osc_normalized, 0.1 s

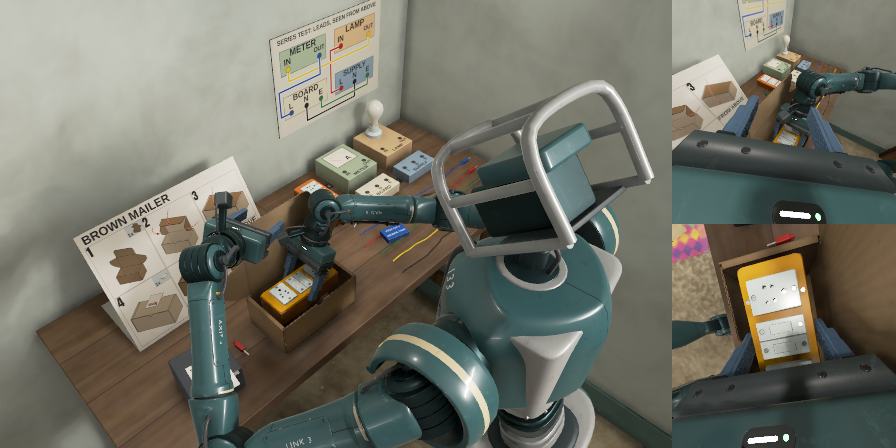R 505 37 101, 2 42 -91, 100 -6 -1, 78. L 507 121 359, 36 -86 -36, -93 -34 -11, 68. Base. Camera -137 601 1072, 50 -54 -68, -74 -67 -2

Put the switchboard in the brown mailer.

[-0.004, -0.006, -0.078, 0.000, 0.000, 0.000, -0.15, 0.061, 0.054, -0.100, 0.067, 0.032, -0.071, 0.01, 0.000, 0.000, 0.000]
